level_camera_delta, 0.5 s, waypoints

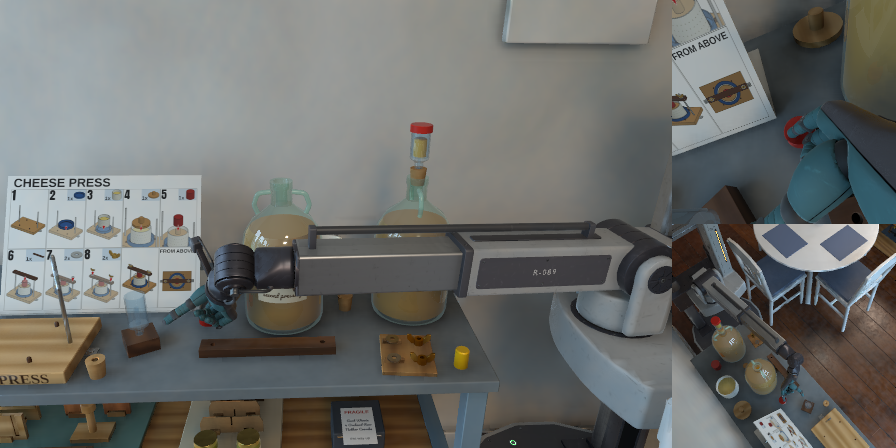R -286 573 901, -77 63 4, 38 41 83, 65, tips 15 -10 122, 17 103 119, 6 36 87, -9 32 78, -19 32 71. Base. Camera 618, 1 38 93, 100 -1 0

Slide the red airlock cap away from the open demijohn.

R494500473492472498499t500500500i494499500m500500500r500500500l501500501 B500500500
